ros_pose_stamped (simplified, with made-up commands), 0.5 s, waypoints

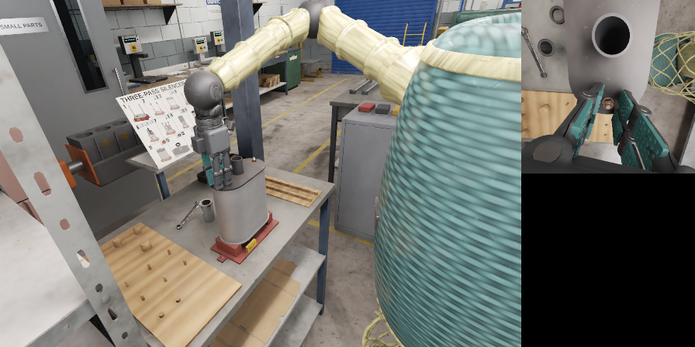R 581 -138 261, -1 0 -100, -87 50 1, 24. Base. Camera 240 414 627, 32 -81 -49, -94 -33 -7
pose: {position: {x: 0.5811, y: -0.1383, z: 0.2611}, orientation: {x: 0.501, y: -0.866, z: -0.002, w: 0.002}}
gripper: {position: 0.0237}
base: {forward: 0.0000, left: 0.0000, turn_left: 0.000}

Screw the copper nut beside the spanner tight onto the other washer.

pose: {position: {x: 0.5802, y: -0.1383, z: 0.2610}, orientation: {x: 0.457, y: -0.890, z: -0.002, w: 0.002}}
gripper: {position: 0.0000}
base: {forward: -0.0002, left: 0.0001, turn_left: 0.000}
